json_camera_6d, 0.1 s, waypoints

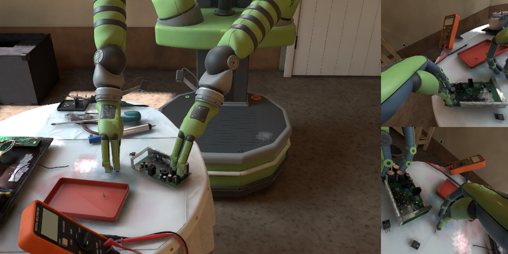R -185 89 979, -3 88 47, -1 47 -88, 12, tips 15 27 146, 23 55 144, 6 55 144. L -20 85 930, -22 84 49, 26 -43 86, 24, tips 15 -19 147, 24 -55 146, 6 -61 143. Camera 604, -2 -85 -52
{"right": {"position": [-0.185, 0.089, 0.979], "rotation": [1.000, 0.028, 0.005, -0.009, 0.475, -0.880], "gripper": 0.012, "thumb": [0.015, 0.027, 0.146], "index": [0.023, 0.055, 0.144], "middle": [0.006, 0.055, 0.144]}, "left": {"position": [-0.020, 0.085, 0.930], "rotation": [-0.940, -0.318, 0.127, 0.264, -0.435, 0.861], "gripper": 0.024, "thumb": [0.015, -0.019, 0.147], "index": [0.024, -0.055, 0.146], "middle": [0.006, -0.061, 0.143]}}

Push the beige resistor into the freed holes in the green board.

{"right": {"position": [-0.187, 0.090, 0.980], "rotation": [1.000, 0.028, 0.004, -0.010, 0.474, -0.880], "gripper": 0.012, "thumb": [0.015, 0.028, 0.147], "index": [0.023, 0.055, 0.144], "middle": [0.006, 0.055, 0.144]}, "left": {"position": [-0.020, 0.085, 0.930], "rotation": [-0.940, -0.317, 0.127, 0.262, -0.432, 0.863], "gripper": 0.008, "thumb": [0.021, -0.057, 0.144], "index": [0.017, -0.024, 0.129], "middle": [0.006, -0.048, 0.137]}}
